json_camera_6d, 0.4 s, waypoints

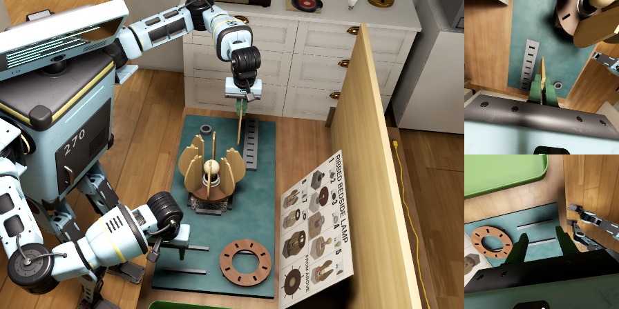R -170 272 1256, -4 66 75, -100 -8 1, 56. L 30 -142 1509, -5 66 75, -100 -6 -2, 5. Base. Camera 1282, 5 -67 -74
{"right": {"position": [-0.170, 0.272, 1.256], "rotation": [-0.068, 0.747, -0.662, -0.997, -0.078, 0.014], "gripper": 0.056}, "left": {"position": [0.030, -0.142, 1.509], "rotation": [-0.034, 0.745, -0.666, -0.998, -0.061, -0.018], "gripper": 0.005}, "base": [0.000, 0.000, 0.000]}

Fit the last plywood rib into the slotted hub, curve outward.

{"right": {"position": [-0.170, 0.271, 1.257], "rotation": [-0.068, 0.747, -0.661, -0.997, -0.077, 0.015], "gripper": 0.056}, "left": {"position": [0.004, -0.088, 1.447], "rotation": [-0.626, 0.558, -0.544, -0.778, -0.496, 0.387], "gripper": 0.000}, "base": [0.000, 0.000, 0.001]}
